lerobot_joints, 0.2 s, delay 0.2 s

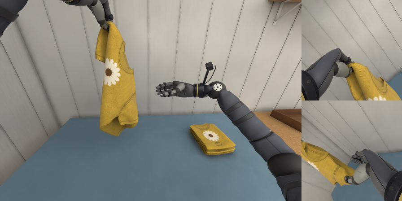R joints 70 41 -41 84 116 -53 45, 610 -102 364, -24 96 -15, 97 25 0, 57, tips 15 12 125, 21 82 125, 4 85 125, -13 85 122, -27 84 111. L joints 121 28 -62 80 64 -74 37, 603 88 593, 61 -20 -77, -73 23 -64, 0, tips 11 -44 123, 22 -48 125, 4 -53 128, -12 -47 122, -28 -88 110. Torso joints 594. Base. Head -5 25. Camera 142 -8 539, 90 -8 -42, -9 -100 0
{"right_j1.pos": 69.8, "right_j2.pos": 41.1, "right_j3.pos": -40.5, "right_j4.pos": 84.1, "right_j5.pos": 116.3, "right_j6.pos": -53.1, "right_j7.pos": 45.3, "right_grip.pos": 59, "right_thumb_x.pos": 15.4, "right_thumb_y.pos": 12.0, "right_thumb_z.pos": 124.6, "right_index_x.pos": 21.1, "right_index_y.pos": 82.1, "right_index_z.pos": 125.2, "right_middle_x.pos": 4.0, "right_middle_y.pos": 85.1, "right_middle_z.pos": 125.3, "right_ring_x.pos": -12.7, "right_ring_y.pos": 84.8, "right_ring_z.pos": 121.7, "right_little_x.pos": -26.7, "right_little_y.pos": 83.8, "right_little_z.pos": 110.6, "left_j1.pos": 121.0, "left_j2.pos": 28.3, "left_j3.pos": -62.2, "left_j4.pos": 80.4, "left_j5.pos": 64.3, "left_j6.pos": -73.9, "left_j7.pos": 37.2, "left_grip.pos": 0, "left_thumb_x.pos": 11.4, "left_thumb_y.pos": -44.2, "left_thumb_z.pos": 122.7, "left_index_x.pos": 22.2, "left_index_y.pos": -48.1, "left_index_z.pos": 125.0, "left_middle_x.pos": 3.8, "left_middle_y.pos": -53.3, "left_middle_z.pos": 128.2, "left_ring_x.pos": -12.2, "left_ring_y.pos": -46.9, "left_ring_z.pos": 122.0, "left_little_x.pos": -27.8, "left_little_y.pos": -87.7, "left_little_z.pos": 109.7, "t1.pos": 594.3, "forward.pos": 0.0, "left.pos": 0.0, "turn_left.pos": 0.0, "pan.pos": -5.1, "tilt.pos": 25.0}

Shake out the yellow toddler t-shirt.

{"right_j1.pos": 69.6, "right_j2.pos": 38.1, "right_j3.pos": -41.9, "right_j4.pos": 83.1, "right_j5.pos": 117.9, "right_j6.pos": -51.5, "right_j7.pos": 43.4, "right_grip.pos": 62, "right_thumb_x.pos": 15.4, "right_thumb_y.pos": 9.0, "right_thumb_z.pos": 124.6, "right_index_x.pos": 21.1, "right_index_y.pos": 84.1, "right_index_z.pos": 125.2, "right_middle_x.pos": 4.0, "right_middle_y.pos": 84.0, "right_middle_z.pos": 125.2, "right_ring_x.pos": -12.7, "right_ring_y.pos": 84.5, "right_ring_z.pos": 121.7, "right_little_x.pos": -27.6, "right_little_y.pos": 87.2, "right_little_z.pos": 109.1, "left_j1.pos": 118.4, "left_j2.pos": 29.3, "left_j3.pos": -58.8, "left_j4.pos": 77.8, "left_j5.pos": 70.8, "left_j6.pos": -69.7, "left_j7.pos": 28.0, "left_grip.pos": 0, "left_thumb_x.pos": 20.6, "left_thumb_y.pos": -80.6, "left_thumb_z.pos": 100.0, "left_index_x.pos": 17.3, "left_index_y.pos": -24.4, "left_index_z.pos": 112.1, "left_middle_x.pos": 5.2, "left_middle_y.pos": -35.0, "left_middle_z.pos": 118.1, "left_ring_x.pos": -12.2, "left_ring_y.pos": -46.9, "left_ring_z.pos": 122.1, "left_little_x.pos": -26.9, "left_little_y.pos": -88.2, "left_little_z.pos": 109.6, "t1.pos": 593.6, "forward.pos": 0.0, "left.pos": 0.0, "turn_left.pos": 0.0, "pan.pos": -5.1, "tilt.pos": 25.0}
